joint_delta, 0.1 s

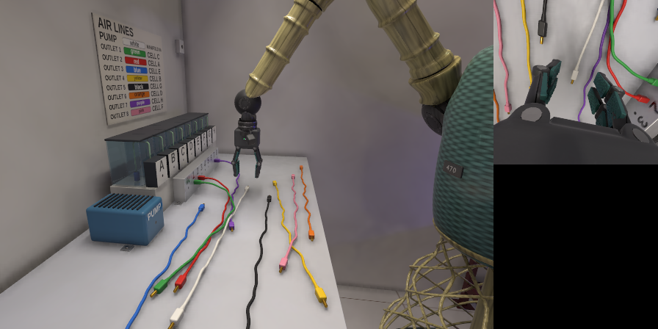R joints 144 -1 -8 112 10 -33 84, 689 -282 81, 0 0 -100, 99 -15 0, 60. Torso joints 529. Base. Camera 689 629 379, 0 -96 -29, -100 0 1

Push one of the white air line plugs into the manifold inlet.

R494500501499500504499500 B500500500
